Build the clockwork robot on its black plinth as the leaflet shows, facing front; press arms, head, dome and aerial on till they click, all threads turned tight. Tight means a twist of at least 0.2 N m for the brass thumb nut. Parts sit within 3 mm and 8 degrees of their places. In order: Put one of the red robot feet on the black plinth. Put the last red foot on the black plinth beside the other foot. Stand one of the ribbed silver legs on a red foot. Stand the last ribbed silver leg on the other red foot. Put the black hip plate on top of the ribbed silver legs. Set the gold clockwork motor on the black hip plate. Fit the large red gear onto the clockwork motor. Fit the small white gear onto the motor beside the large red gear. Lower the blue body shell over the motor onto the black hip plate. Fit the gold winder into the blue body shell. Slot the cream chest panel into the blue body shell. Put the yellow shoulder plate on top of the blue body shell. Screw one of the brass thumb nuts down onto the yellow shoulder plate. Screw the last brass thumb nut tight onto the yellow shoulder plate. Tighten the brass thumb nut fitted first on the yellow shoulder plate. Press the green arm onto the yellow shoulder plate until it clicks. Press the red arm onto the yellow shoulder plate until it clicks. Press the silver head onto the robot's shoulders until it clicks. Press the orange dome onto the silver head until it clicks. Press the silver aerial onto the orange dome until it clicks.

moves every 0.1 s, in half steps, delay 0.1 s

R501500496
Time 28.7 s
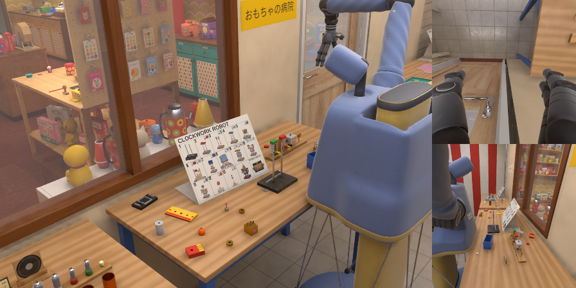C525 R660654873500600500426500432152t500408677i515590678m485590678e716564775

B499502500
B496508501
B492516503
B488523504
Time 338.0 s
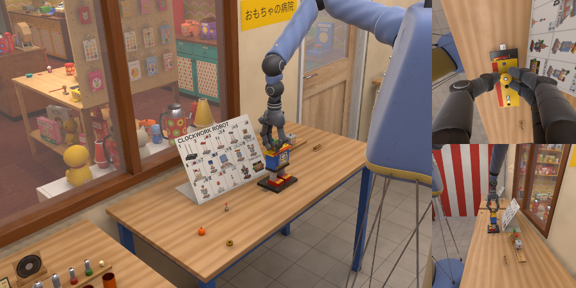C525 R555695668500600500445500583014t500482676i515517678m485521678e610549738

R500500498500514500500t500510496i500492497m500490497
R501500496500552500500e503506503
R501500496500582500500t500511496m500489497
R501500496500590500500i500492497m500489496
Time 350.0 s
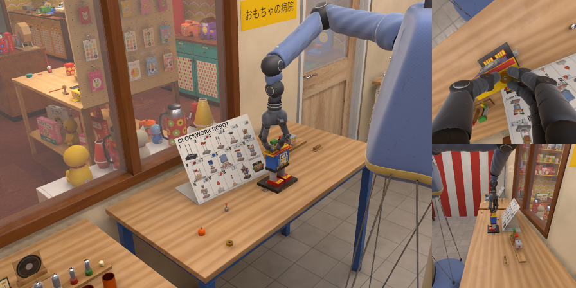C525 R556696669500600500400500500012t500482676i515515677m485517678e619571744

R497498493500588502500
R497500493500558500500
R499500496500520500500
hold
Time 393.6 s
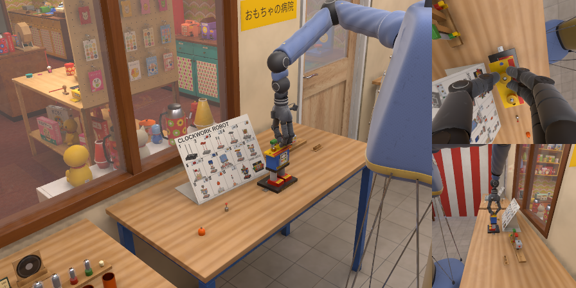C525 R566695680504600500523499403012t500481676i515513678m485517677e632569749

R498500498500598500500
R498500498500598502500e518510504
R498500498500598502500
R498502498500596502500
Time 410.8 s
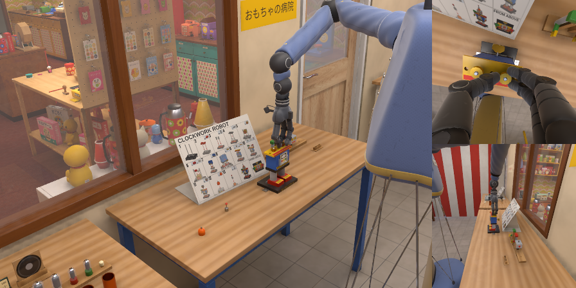C525 R565696679500600500574500567013t500481676i515515677m485519678e631565748

R501500496500592502500e506506501
R499500496500592500500
R499500496500592500500
R499500496500592502500e509508504
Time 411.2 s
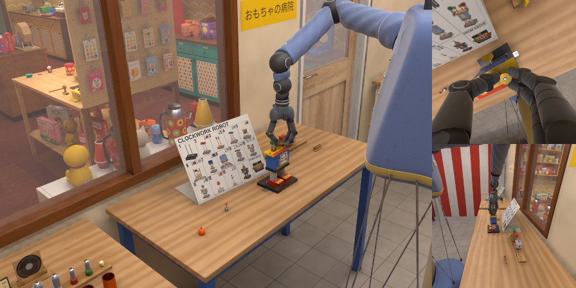C525 R565696680501600500600499502013t500481676i515515678m485519678e632567749

R499500496500592502500
R499500496500592502500
R499500496500592500500e505506503
R499500496500592500500
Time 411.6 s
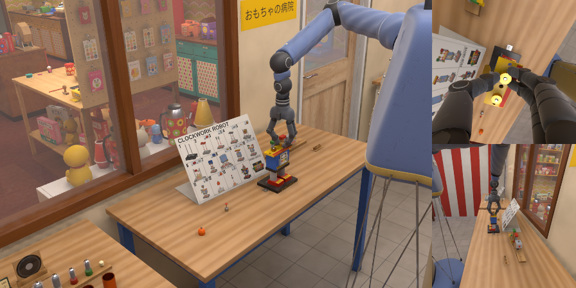C525 R565696680500600500577500436013t500481676i515515678m485518678e634568749

R497500495500592502500
R499500496500592502500e506510501
R499500496500594502500
R497500495500594502500
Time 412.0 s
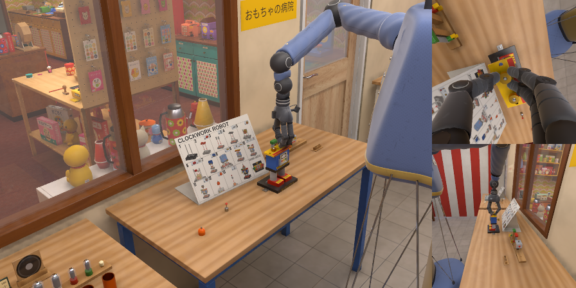C525 R566696680500600500525500403013t500481676i515515678m485517678e635570750

R497500495500592500500e505506503
R497500495500592500500
R497498495500592502500e506506501
R497500497500592502500
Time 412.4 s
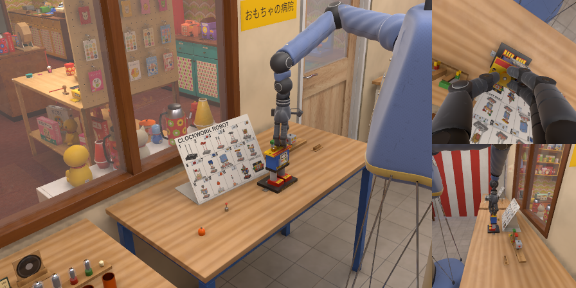C525 R566696680500600500448500415013t500480676i515515677m485516677e636572750

R498500498500592502500
R498500498500592500500e504504501
R497500497500592500500
R497500495500592502500
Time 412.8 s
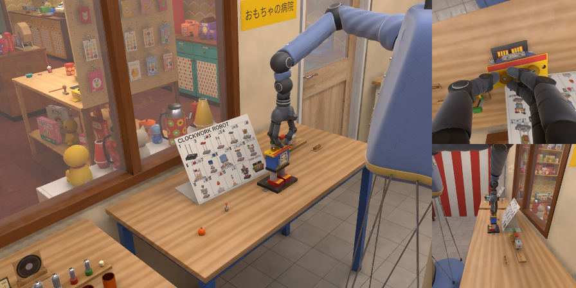C525 R566696679501600500405501469012t500480676i515514677m485516677e636574750

R498500498500594502500
R498500498500592502500e502504502
R499500496500592500500
R499500496500568500500
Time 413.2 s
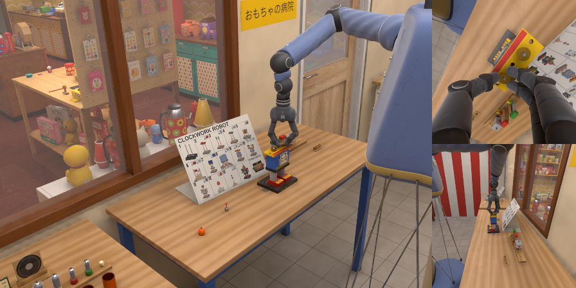C525 R566696679500600500405501531012t500480676i515514677m485516677e636576750

R498500498502530502500
hold
hold
R500500498500496500500t500510496i500495498m500493497
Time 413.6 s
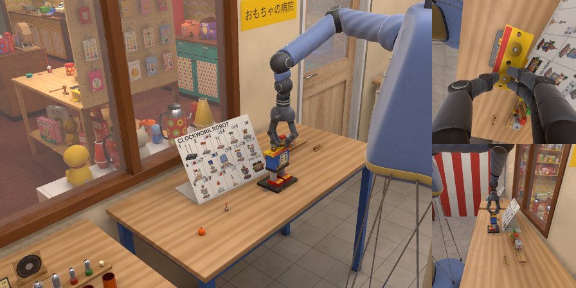C525 R566696679500600500414500551012t500480676i515514677m485516677e636577750

Rt500503499i500499499m500498499
Rt500499500i500501500m500501500
R498498498500492502500t500498500i500502500m500502500
R500498498500464500500t500497500i500503500m500503500e489456495
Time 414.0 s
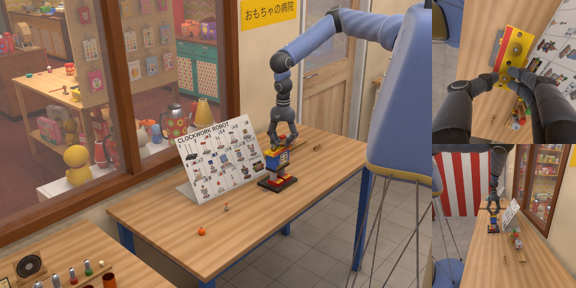C525 R566696679500600499412500548017t500478676i515516678m485518678e637577751

R500500498502436500500t500496500i500505500m500505500
R500498498502422500500t500494500i500509500m500507500e495480497
R502500498500414500500t500495500i500507500
R502500500500410500500t500499500e504490501
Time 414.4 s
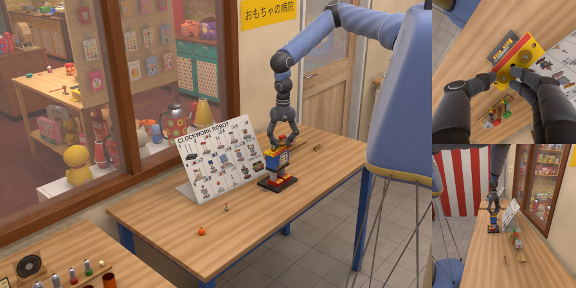C525 R565695679500600500400500493030t500472676i515524678m485524678e635570750

R502502500500408498500
R500500498500408498500t500502500
R499500496500410500500e500490500
R498500498502408500500
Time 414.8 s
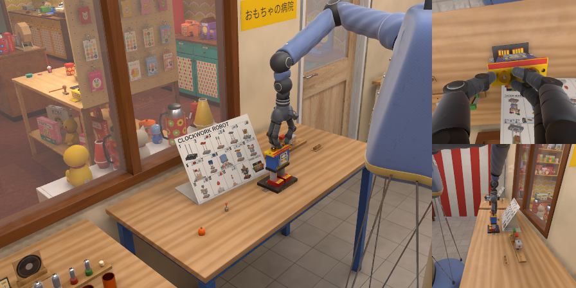C525 R565696680500600499429500430030t500473676i515525678m485526678e634568750

R500500498502408500500
R500500498500408500500e498490498
R498500498500408500500
R498500498500410500500
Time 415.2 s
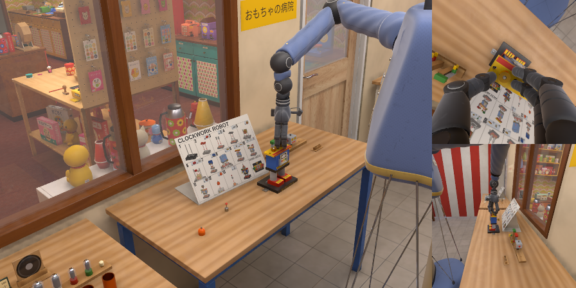C525 R565695680500600500484500401030t500473676i515525678m485526678e633567749

R500502498500412500500
R498500498502412500500
R499500496502410500500
R499500496500408500500
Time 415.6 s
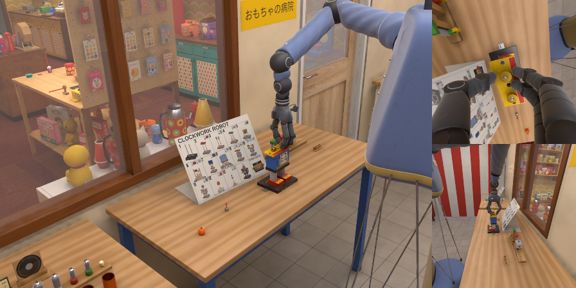C525 R565696680500600500558500418030t500473676i515525678m485526678e633566749

R501500496500408500500e498492498
R501500496502408500500
R501500496502408500500
R501500496500410500500e497488497
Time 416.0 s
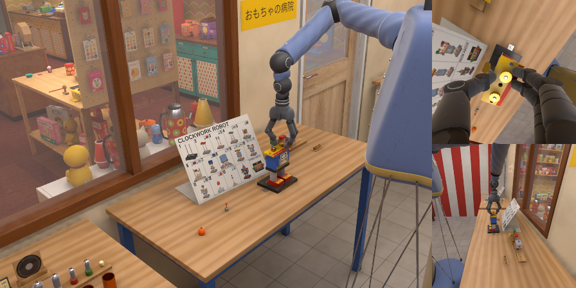C525 R565696679500600500597500476030t500473676i515525678m485526678e632565749

R501500496500410500500
R501500494502408500500
R501502494500408500500e497492497
R501500496500408498500
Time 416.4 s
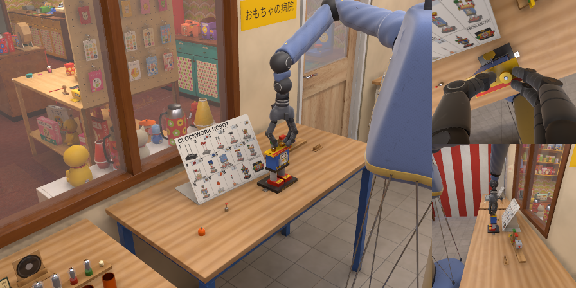C525 R565696679500600500589500545030t500473676i515525678m485526678e631562748

R503500497502408500500
R503500497500408500500e498488498
R503500497500408500500
R501500496500408500500
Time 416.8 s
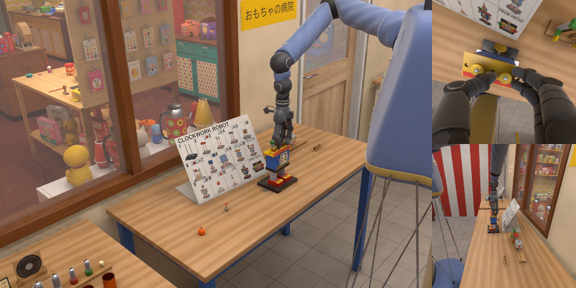C525 R565695679500600500538500593030t500473676i515525678m485526678e630560747

R505502497500408498500e495488497
R503500497500408500500
R501498496500410500500
R504500499502424500500e498490498
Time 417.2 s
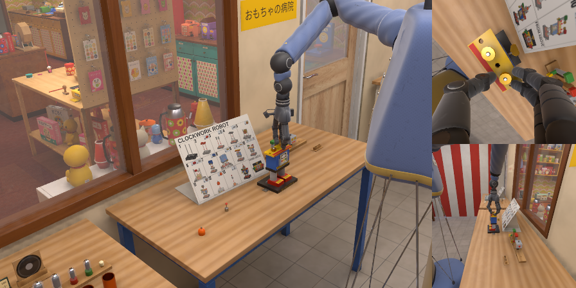C525 R565696679500600500468500595030t500473676i515525678m485526678e629558747

R502500498502460500500
R500500498500488500500
hold
hold
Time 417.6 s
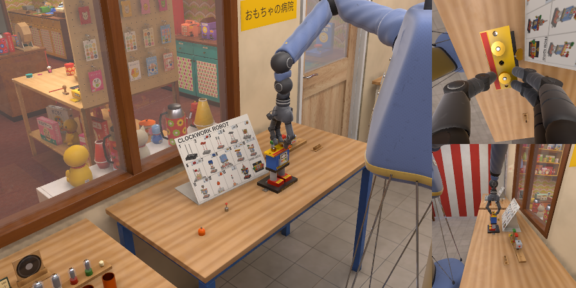C525 R565695679500600500451500587030t500473676i515525678m485526678e629556747

Rt500505500i500496500m500496500
hold
Rt500505500m500496500
Rt500505500i500496500m500496500
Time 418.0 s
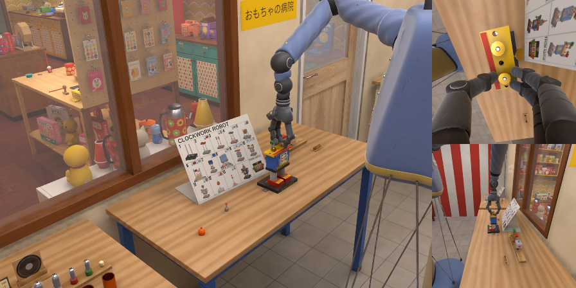C525 R565695679500600500451500587022t500477677i515522678m485522678e629556747

Rt500499500i500496500m500496500
Rt500499500i500496501m500496501
Ri500496501m500496501
Ri500495500m500501500
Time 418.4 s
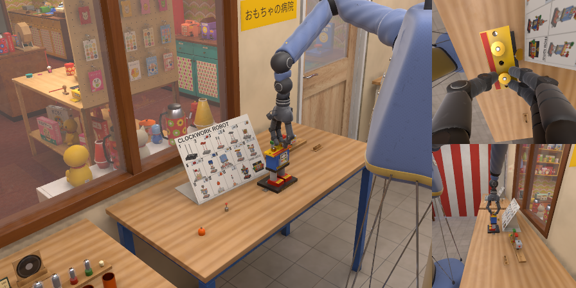C525 R565695679500600500452500587018t500477677i515517678m485519679e629556747

Ri500494500
Ri500499499m500498499
Rt500505498i500497498m500494498
Rt500508497i500495497m500492498
R501500496500516500500i500494498
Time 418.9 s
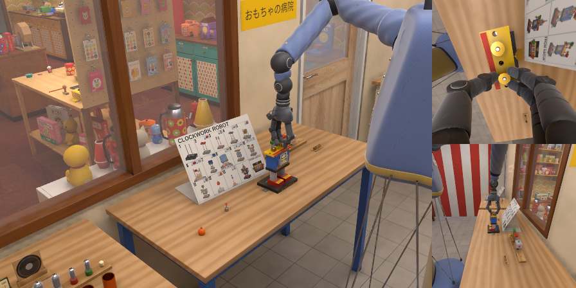C525 R565696679500600500452500587015t500478676i515514678m485518678e629557747

R501500496500552500500t500508497i500494498m500492498
R501500496500580500500t500509497i500493498m500490497e505512503
R501500496500592500500t500510497
R499500496500594500500t500511496i500492497m500488496e503508503
